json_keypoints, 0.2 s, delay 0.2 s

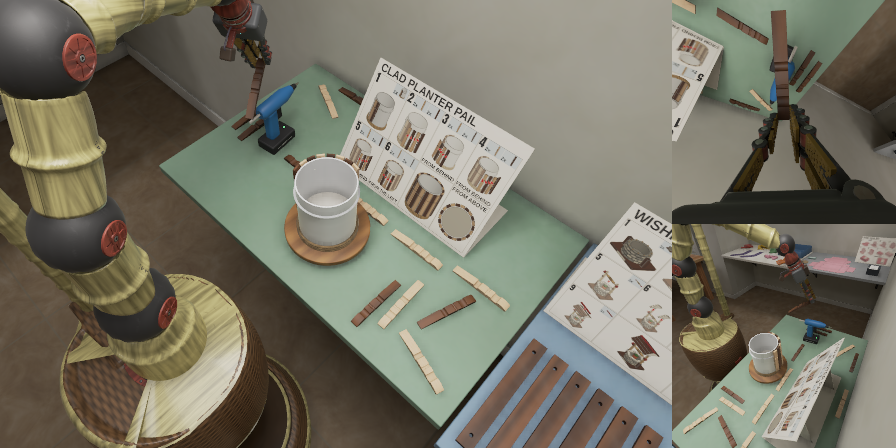R 570 292 300, 39 23 -89, -52 86 0, 18. Base. Camera 23 -472 1001, 40 38 -83, 69 -72 0
{"arm": {"points": [523.9, 264.3, 407.4, 580.1, 275.5, 300.2, 560.2, 308.4, 300.2]}, "base": [0.0, 0.0, 0.000]}

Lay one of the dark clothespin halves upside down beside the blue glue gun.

{"arm": {"points": [493.4, 285.4, 363.0, 553.1, 337.2, 270.8, 523.2, 359.0, 271.1]}}
